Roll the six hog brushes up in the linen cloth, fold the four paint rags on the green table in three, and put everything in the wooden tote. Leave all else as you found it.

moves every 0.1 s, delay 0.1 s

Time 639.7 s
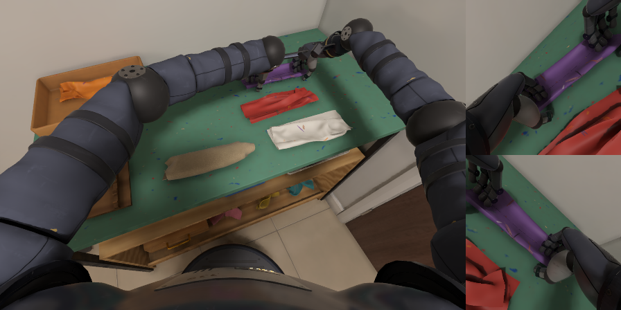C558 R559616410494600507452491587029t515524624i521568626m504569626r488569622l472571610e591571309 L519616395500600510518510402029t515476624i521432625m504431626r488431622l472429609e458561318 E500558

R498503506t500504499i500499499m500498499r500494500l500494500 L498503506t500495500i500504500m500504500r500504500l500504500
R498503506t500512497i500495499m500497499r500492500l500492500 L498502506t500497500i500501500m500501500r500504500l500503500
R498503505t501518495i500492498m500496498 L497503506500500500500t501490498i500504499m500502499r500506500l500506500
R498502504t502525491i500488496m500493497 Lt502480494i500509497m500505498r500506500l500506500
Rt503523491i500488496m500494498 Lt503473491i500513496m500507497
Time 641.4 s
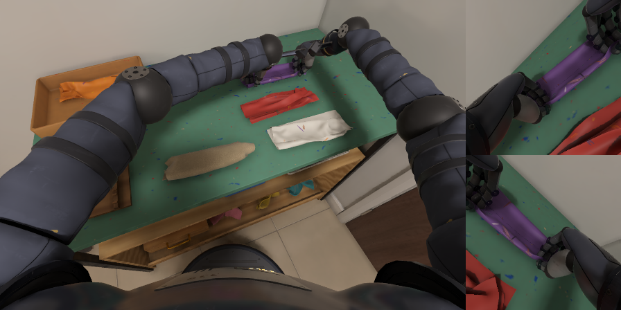C558 R558617412494600507452491587003t515538623i521556625m504557625r488553622l473555610e587571311 L518617398500600510518509402004t515462623i521443625m504443625r488447622l472445609e460562317 E500558

Rt500493501i500506500m500505500r500507500l500509500 Lt500502501l500501500
Rt500492501
Rt500491501r500508500
Rt499492501m500501501r500505500l500504499 Lm500501500r500501500
hold
Rl500501500
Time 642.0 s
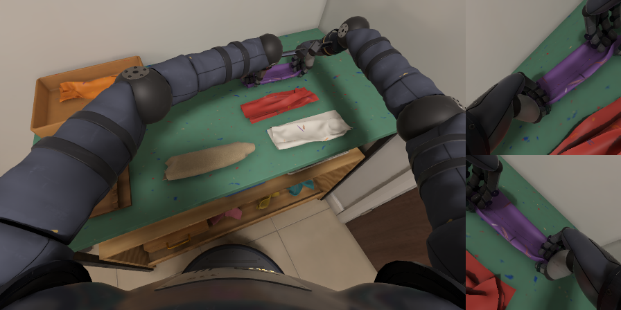C558 R558617412494600507452491587014t515533624i521562625m504562625r488561622l473564609e587570311 L518617398500600510518509402004t516462624i521443625m504443625r488448622l472446609e460562317 E500558

hold
Rt500497501i500499500m500498500r500498500l500499500 Li500501500
Rt500503501i500496501m500494500r500495500l500495500 Lt500493498i500505499m500502499
Ri500496500l500495500 Lt502483493i499510496m500505497l500501500
Rt500504500i500495500m500494499r500495500l500495500 Lt503472487i499515494m500508496
Rt500506500i500493500m500494500r500495500l500495500 Lt503473487i499515494m501508497r500501500
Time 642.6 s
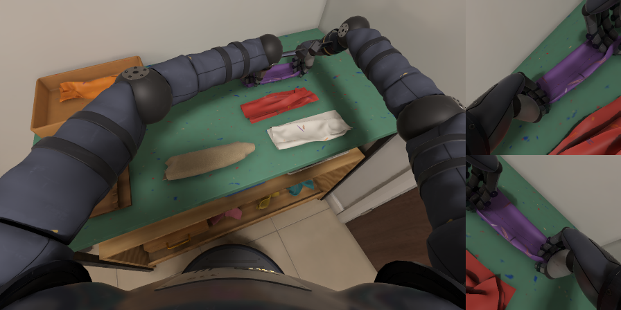C558 R558616412494600507452491587009t515533625i521559626m504556626r488558622l472560609e587570311 L518617398500600509518509402000t516460623i521446624m504446624r488449622l472447609e460562317 E500558

Rt500507500i500495500m500494500r500495500l500495500
Ri500494500m500495500r500495500l500495500 Li499516493m501507497r500501500l501501500
Rt500509499i500493499m500494500r500495500l500495500 Lt503473487i498517493m500507497r500501500l501502500
Rt499510499r500495500l500494500 Lm500508497r500501500
Ri500494498r500496500 Lt503474487r500501500l500501500
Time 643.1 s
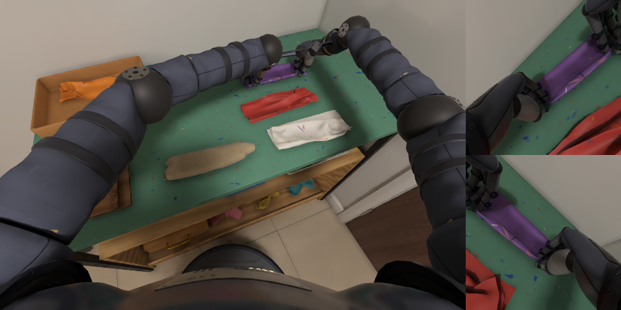C558 R558616412494600507452491587000t516537626i521552626m504550626r488551622l472554609e587570311 L518617398500600510518509402000t516458623i523445625m505447624r488450622l473448609e460562317 E500558

Rt500515495i499492497m501496497 Lt504473486i498518492r500502500l500501500
Rt502528489i498484493m501491495 Lm500508496
R501503500t504540482i497478490m501488493
Rt504541481 Lm500509496l500501500
Li493513494m501509496
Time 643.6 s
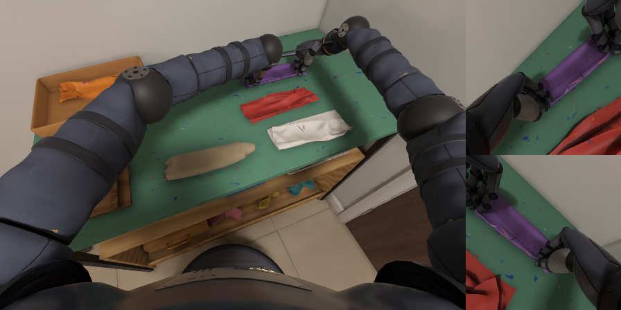C558 R558616412494600507452491587000t516538626i521552626m506550627r488547622l472549609e587570311 L518617398500600510518509402000t515456622i527449624m503447625r488452622l473450609e460562317 E500558

hold
Li494514494
L499501501i496516493
hold
Lt504474487i493513494r500501500
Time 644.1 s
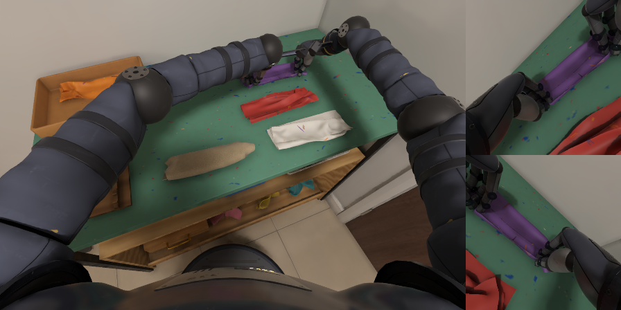C558 R558616412494600508452491587000t517538626i522551626m508550627r488547622l472549609e588570311 L518617398500600510518509402000t515456622i527450625m504447625r488452622l473450609e460562317 E500558

hold
Li494514493
Li497516492l500501500
Lm501511495
Li493513494
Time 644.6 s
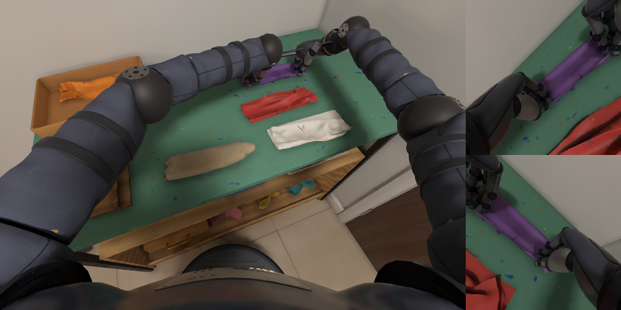C558 R558616412494600508452491587000t517538626i522551626m508550627r488547622l472549609e588570311 L518617398500600510518509402000t514455622i527450624m504447625r488453622l472451609e460562317 E500558

hold
R500500500 L499499501
R500497501 L499495501i495515493
R500493501 L499492501
R500489501 L499489501
R500487501 L499487501
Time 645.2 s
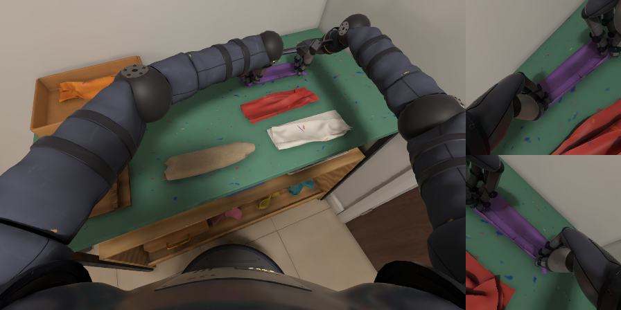C558 R557615412494600507452491587000t517538626i522551626m508550627r488547622l472549609e588570311 L518615398500600509518509402000t512454622i522448625m503446626r488453622l472451609e460561317 E500558

R500487501 L499487502i498517492
R500487501 L499488502
R499487502500500501500 L499488502
R499487503501500501500 L498487502501500500500i495515493
R498488503 L498488503
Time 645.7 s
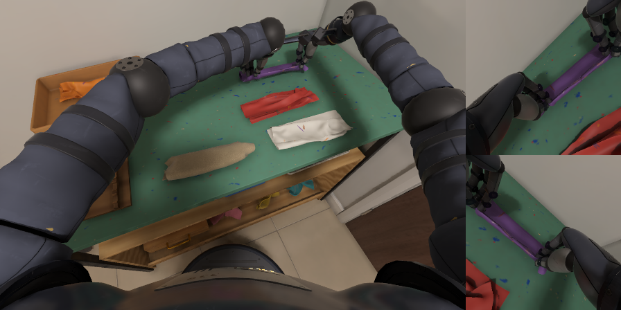C558 R557608413494600507453491588000t517538626i522551626m508550627r488547622l472549609e587567311 L517608399500600509518509402000t514455622i525449625m503446626r488453622l472451609e460557317 E500558

R498489503501500500500 L499489503501500500500i494514493
R499489503 L499490503501500500500i492512494
R499490503501500501500 L499490503501500500500
R499492502 L498492502501500501500i494514493
R500494502501500500500 L498494501501500501500i500516492
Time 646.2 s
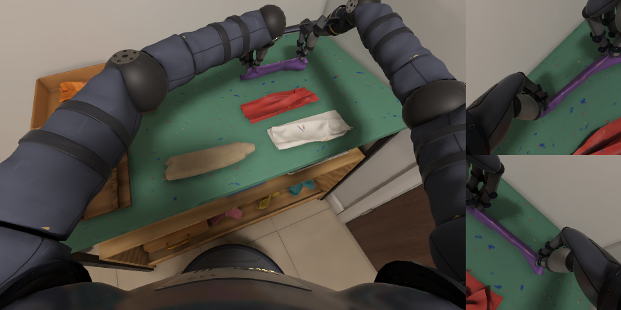C558 R556602415493599509453489587000t517539626i522551626m508550627r488547622l472549609e586564313 L517602401500599511518511402000t511453622i520449625m503446626r488453622l472451609e459555318 E500558

R500495502 L498495501
L499497501
hold
R502500500 Lt510476488
hold
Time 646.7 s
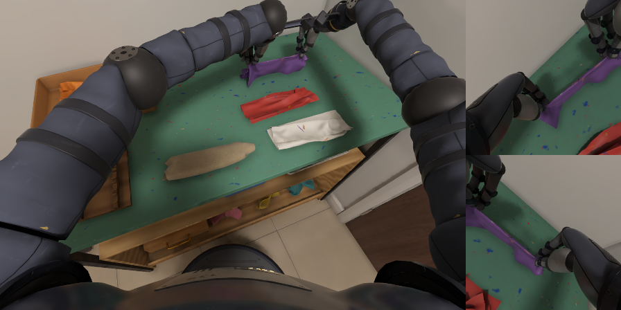C558 R556600415493599510453488587000t517539626i522551626m508550627r488547622l472549609e586563313 L517600401499599512518512402000t509453621i517448625m502444627r488453622l472451609e460554318 E500558

hold
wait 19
R500496501501499500500 L499496501501501500500
R499491502501499501500 L499491503502501500500
R498486502502499502500 L498486503503501500500
R498483502503499501500 L498483503503501500500
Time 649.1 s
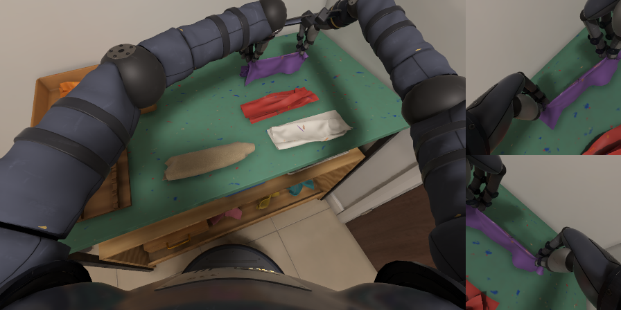C558 R555597416491599511452486587000t517539626i522551626m508550627r488547622l472549609e585562313 L517597402500599514517514402000t509453621i518448625m502444627r488453622l472451609e459553318 E500558

R499481503503499501500 L499482503503500501500
R499481503503500501500e499496501 L499482503503500501500e500488500
R499481502503500501500e504491499 L499481502503500501500
R498481502503500501500 L498481502503500501500
R499480502504500501500 L499481502504500502500
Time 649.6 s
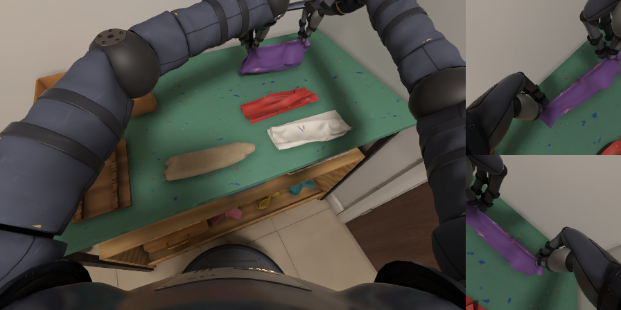C558 R555587418489598517452480585000t517539626i522551626m508550627r488547622l472549609e586559313 L516587404498598520516520403000t509453621i518448625m502444627r488453622l472451609e458548318 E500558

R499481502504500502500 L499481502504500502500
R500481501503500502500 L499481501503500501500
R500481501503500501500 L499480501503500501500
R499481501503500501500 L499481501503500501500
R499481501503500501500 L500481501503500501500
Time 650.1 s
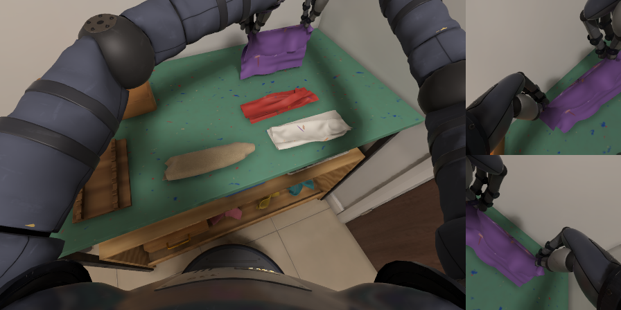C558 R554577419487596523452474584000t517539626i522551626m508550627r488547622l472549609e588556313 L515576405496596526515527405000t509453621i518448625m502444627r488453622l472451609e458543318 E500558

R500481501503500501500 L500481501503500501500
R500481501503500501500 L499481500503500501500
R500481500503500501500 L499481500502500501500
R499482500 L499483500502500501500
R500485500502500500500 L500486500502500501500
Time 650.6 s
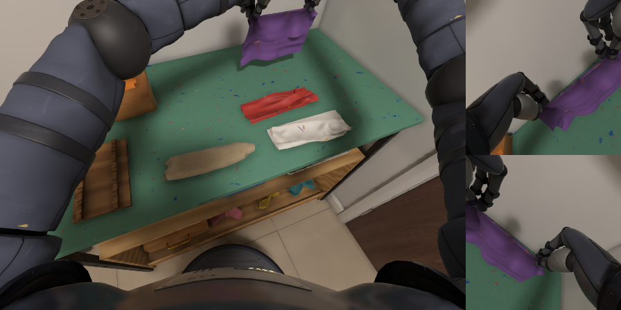C558 R554566419485595528453468582000t517539626i522551626m508550627r488547622l472549609e588552313 L515566406494595531515531406000t509453621i518448625m502444627r488453622l472451609e458539317 E500558

R500488500502500501500 L499487500502500501500e499491498
R500489500 L500489500e501491498
R500491500501500500500 L500491500501500500500
R500495500 L500495500501500500500
hold
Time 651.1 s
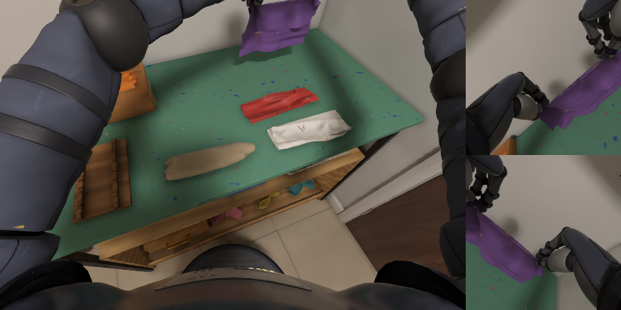C558 R553560420484594530453466581000t517539626i522551626m508550627r488547622l472549609e588550313 L515560406493594534514534407000t509453621i518448625m502444627r488453622l472451609e458535317 E500558

hold
hold
hold
hold
hold
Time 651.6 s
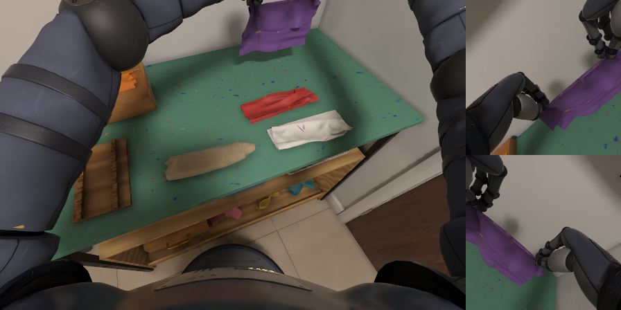C558 R554560420484594530453466581000t517539626i522551626m508550627r488547622l472549609e588549313 L515560406493594534514534407000t509453621i518448625m502444627r488453622l472451609e458534317 E500558

hold
hold
hold
hold
hold
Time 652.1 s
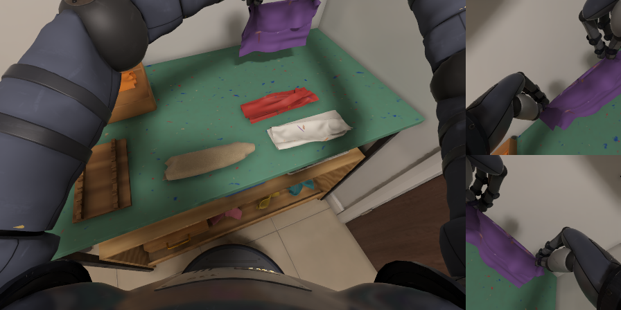C558 R554560420484594530453466581000t517539626i522551626m508550627r488547622l472549609e588549313 L515560406493594534514534407000t509453621i518448625m502444627r488453622l472451609e458534317 E500558

hold
hold
hold
hold
hold
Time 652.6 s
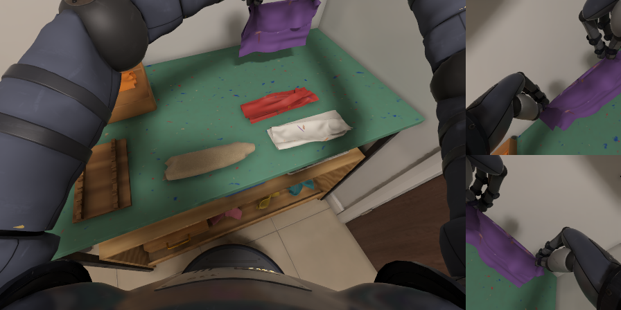C558 R554560420484594530453466581000t517539626i522551626m508550627r488547622l472549609e588549313 L515560406493594534514534407000t509453621i518448625m502444627r488453622l472451609e458534317 E500558

R496499496500501500500 L495500498500501500500
R491499492501503500500 L489499496501503500500
R487500488501504500500e515504493 L485499495501505500500
R485499486501505500500 L483499494501506500500
R483499485501506501500 L482500493501506500500
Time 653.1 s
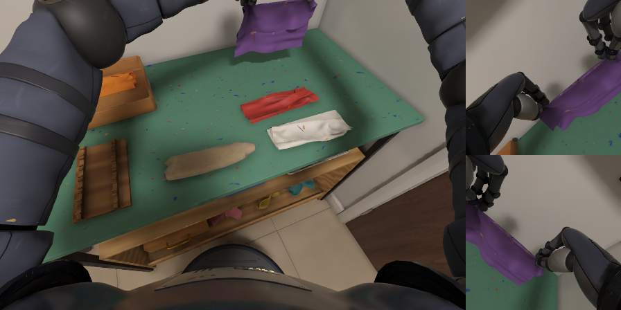C558 R549560416486594532457465583000t517539626i522551626m508550627r488547622l472549609e592551311 L510560404495593535509536407000t509453621i518448625m503444627r488453622l472451609e451534318 E500558

R482500485502506501500 L481500493501506500500
R483500485501506500500 L481499493501506500500
R483499485501506500500 L481499493501506501500
R484498485501506501500 L481499493501506501500e472499497
R485500486501505501500 L483500494501505500500e474499496
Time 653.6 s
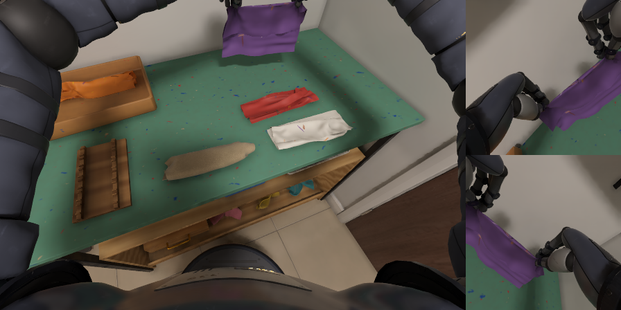C558 R541559409489593536467462586000t517539626i522551626m508550627r488547622l472549609e597552308 L501560401498593538499538407000t509453621i518448625m503444627r488453622l472451609e433536318 E500558

R487500488501504500500 L485500495501505500500
R489500490500504500500 L487500496500504500500
R490499492500503500500 L490499497500503500500
R493499494500502500500 L492500497500503500500
R496500496 L495500498
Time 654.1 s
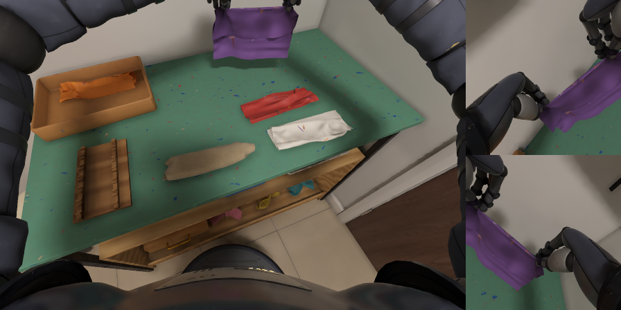C558 R534560402491592538474461588000t517539626i522551626m508550627r488547622l472549609e598553308 L494560399501592539491539408000t509453621i518448625m503444627r488453622l472451609e422536316 E500558

R499500498500501500500
L500500500
hold
hold
B500500503
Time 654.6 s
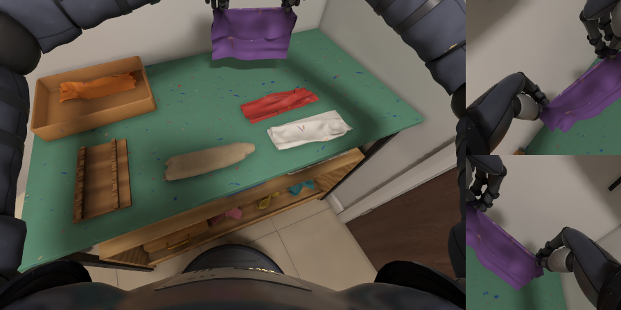C558 R533560401492592538476461589000t517539626i522551626m508550627r488547622l472549609e597553308 L493560398502592539490539408000t508453621i518448625m503444627r488453622l472451609e420537315 E500558

B500500514
B500500529
R497500500 L497500500 B500500543
L496500500 B500500554
R497499500 L497500500 B500500563
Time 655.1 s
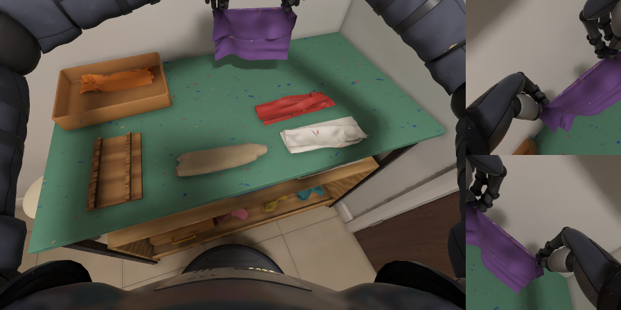C558 R533560401491592538476461589000t517539626i522551626m508550627r488547622l472549609e599553306 L492560398502592539490539408000t509453621i518448625m503444627r488453622l472451609e422536317 E500558

B500500569
R499499500 L499499499 B500500571
B500500570
B500500565
B500500558
